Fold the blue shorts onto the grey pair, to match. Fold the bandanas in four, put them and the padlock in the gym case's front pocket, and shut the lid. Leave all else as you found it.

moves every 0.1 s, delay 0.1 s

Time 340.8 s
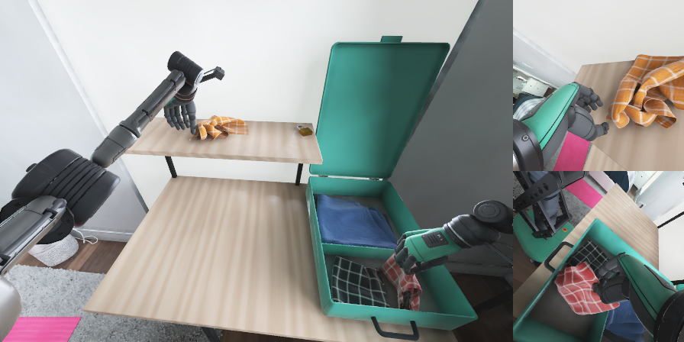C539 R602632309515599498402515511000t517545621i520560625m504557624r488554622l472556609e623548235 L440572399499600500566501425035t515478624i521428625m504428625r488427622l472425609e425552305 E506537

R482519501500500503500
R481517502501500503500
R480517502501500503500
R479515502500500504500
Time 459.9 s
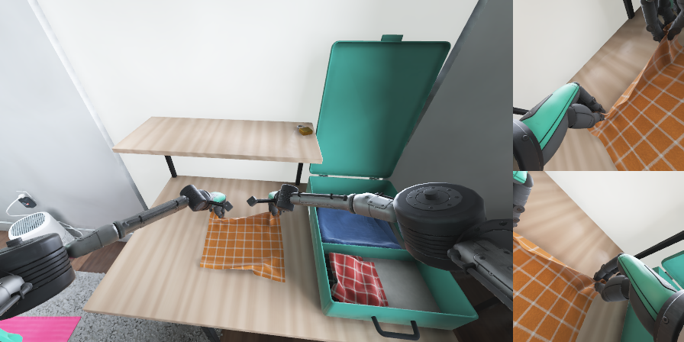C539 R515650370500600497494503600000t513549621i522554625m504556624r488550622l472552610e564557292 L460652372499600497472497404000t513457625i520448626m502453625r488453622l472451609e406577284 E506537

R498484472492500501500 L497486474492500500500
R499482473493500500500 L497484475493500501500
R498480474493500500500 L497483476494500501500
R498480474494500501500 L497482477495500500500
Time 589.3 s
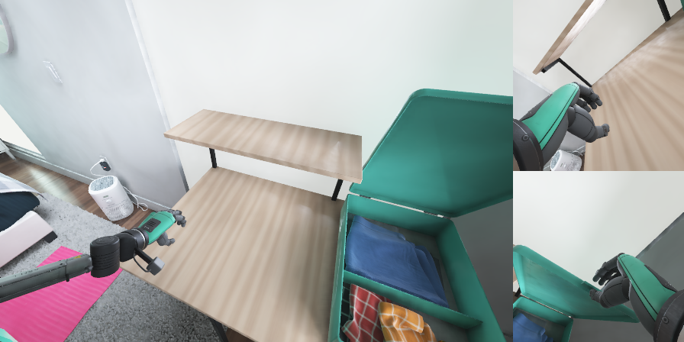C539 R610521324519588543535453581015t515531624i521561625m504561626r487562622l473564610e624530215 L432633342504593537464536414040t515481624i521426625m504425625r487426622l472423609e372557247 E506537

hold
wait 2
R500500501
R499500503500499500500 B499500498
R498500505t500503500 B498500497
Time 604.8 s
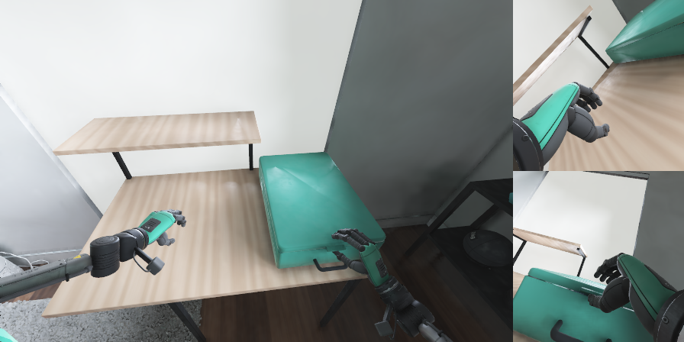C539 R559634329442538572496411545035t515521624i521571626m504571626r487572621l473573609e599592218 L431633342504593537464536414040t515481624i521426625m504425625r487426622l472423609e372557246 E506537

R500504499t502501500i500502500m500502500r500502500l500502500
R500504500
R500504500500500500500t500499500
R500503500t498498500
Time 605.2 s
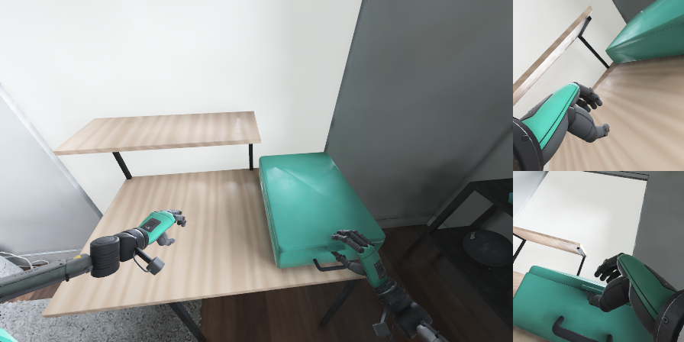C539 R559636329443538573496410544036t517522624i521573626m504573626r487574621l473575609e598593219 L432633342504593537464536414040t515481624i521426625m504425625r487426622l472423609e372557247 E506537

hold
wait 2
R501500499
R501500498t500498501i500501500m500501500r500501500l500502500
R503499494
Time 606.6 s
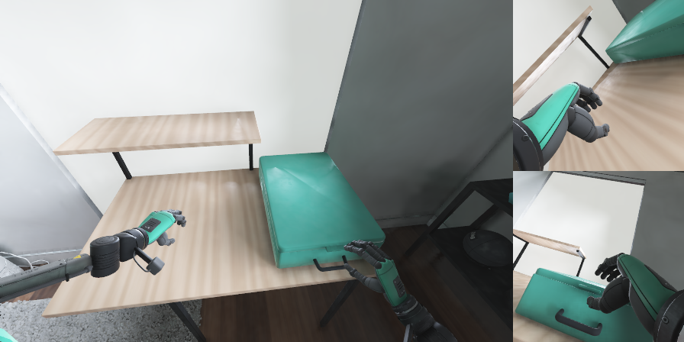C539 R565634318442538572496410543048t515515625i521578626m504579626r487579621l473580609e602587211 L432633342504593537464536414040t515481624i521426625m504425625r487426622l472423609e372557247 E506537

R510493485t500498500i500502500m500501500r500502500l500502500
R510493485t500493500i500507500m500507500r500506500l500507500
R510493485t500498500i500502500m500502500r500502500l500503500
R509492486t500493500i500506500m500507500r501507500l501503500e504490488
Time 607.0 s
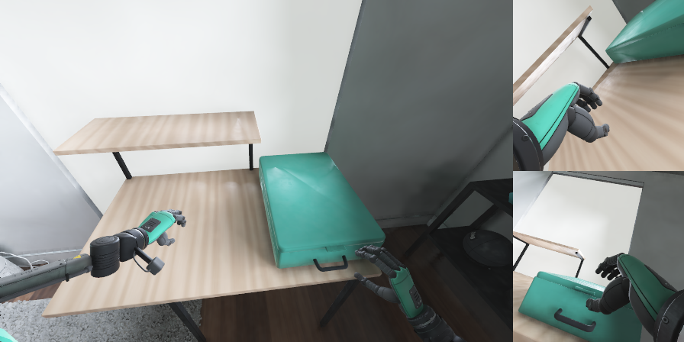C539 R569631311442538572495410544057t515511625i521583626m504583626r487583621l472585609e606582206 L432633342504593537464536414040t515481624i521426625m504425625r487426622l472423609e372557247 E506537

R509493486t500497500i500503500m501503500r501503500l500502500e504489488
R509493486t500493500i500507500m501507500r500507500l500505498
R509494486t500496500i500504500m500504500r500503500
R507495489500501500500t500495500i500505500m500505500r500505500l500506498
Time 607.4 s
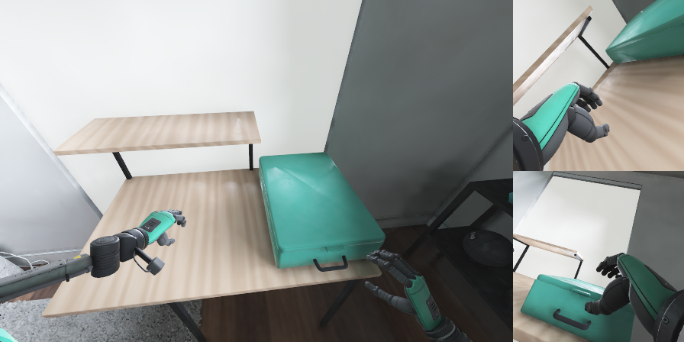C539 R573628305442538572495410544069t515505625i521589626m504589626r488590621l473590609e608577202 L432633342504593537464536414040t515481624i521426625m504425625r487426622l472423609e372557247 E506537

R506496492t500496499
R504497495
R502498497
hold
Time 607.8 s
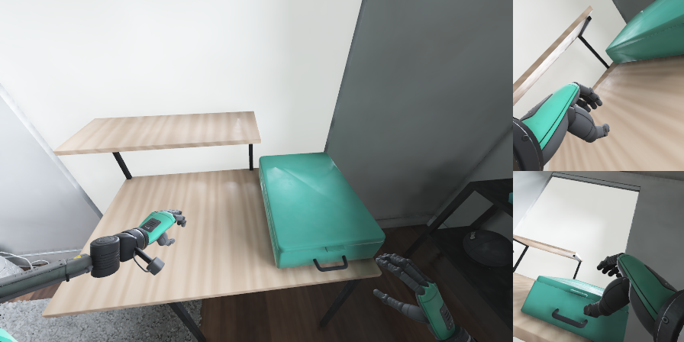C539 R575627302443538573496410544079t515500624i521594626m504594626r488594622l473594607e609574199 L432633342504593537464536414040t515481624i521426625m504425625r487426622l472423609e372557247 E506537

hold
hold
hold
hold
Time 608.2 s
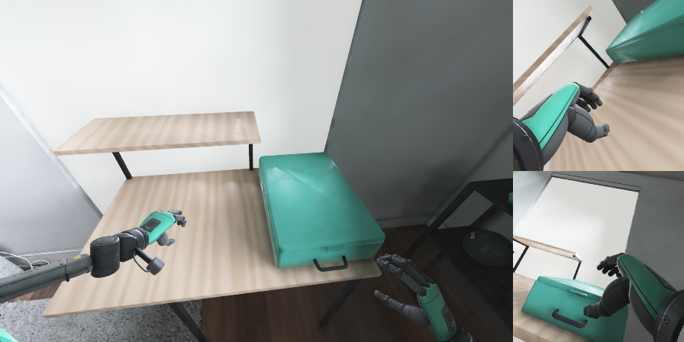C539 R575626301443538573496410544080t514499624i521594626m504594626r488594622l473595607e610574199 L432633342504593537464536414040t515481624i521426625m504425625r487426622l472423609e372557247 E506537

hold
hold
hold
hold
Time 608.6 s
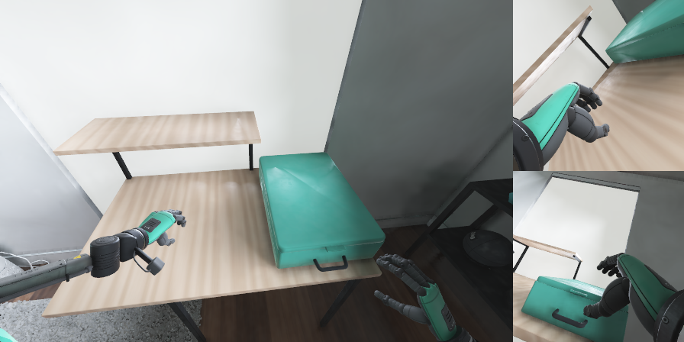C539 R575627301443538573496410544080t514499624i521594626m504594626r488594622l473595607e610574199 L432633342504593537464536414040t515481624i521426625m504425625r487426622l472423609e372557247 E506537

done
